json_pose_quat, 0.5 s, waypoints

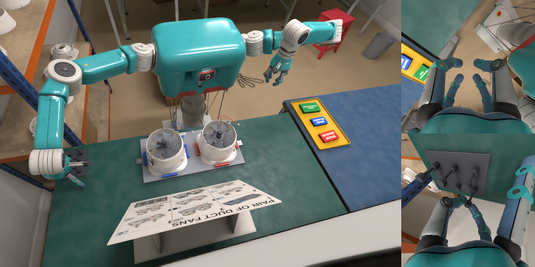R 451 -634 57, -35 -31 -89, 67 -74 0, 9, tips 0 -12 124, 96 0 109, 0 11 124, -92 0 112. L 303 265 180, 1 -1 -100, -6 -100 1, 31, tips 0 22 123, 22 0 123, 0 -22 123, -22 0 123. Base. Camera 846 -262 764, -50 20 -84, 28 96 6
{"right": {"position": [0.451, -0.634, 0.057], "rotation": [0.084, 0.906, 0.350, -0.223], "gripper": 0.009, "thumb": [0.000, -0.012, 0.124], "index": [0.096, 0.000, 0.109], "middle": [0.000, 0.011, 0.124], "ring": [-0.092, 0.000, 0.112]}, "left": {"position": [0.303, 0.265, 0.180], "rotation": [0.005, 0.999, -0.032, 0.003], "gripper": 0.031, "thumb": [0.000, 0.022, 0.123], "index": [0.022, 0.000, 0.123], "middle": [0.000, -0.022, 0.123], "ring": [-0.022, 0.000, 0.123]}, "base": [0.000, 0.000, 0.000]}

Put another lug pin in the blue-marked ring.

{"right": {"position": [0.451, -0.635, 0.082], "gripper": 0.000, "thumb": [0.000, -0.004, 0.119], "index": [0.085, 0.000, 0.117], "middle": [0.000, 0.000, 0.118], "ring": [-0.085, 0.000, 0.117]}}
